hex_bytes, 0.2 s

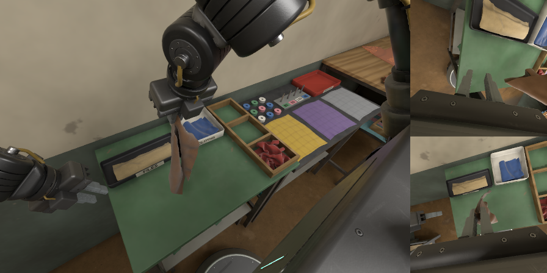R -54 280 315, -25 91 34, 83 3 55, 9. L -258 463 210, 34 90 26, 76 -42 49, 27. Base. Camera 615, 3 74 67, 100 -5 0

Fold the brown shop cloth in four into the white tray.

74578C8858017DA804F38800800800800800800C1E800800800
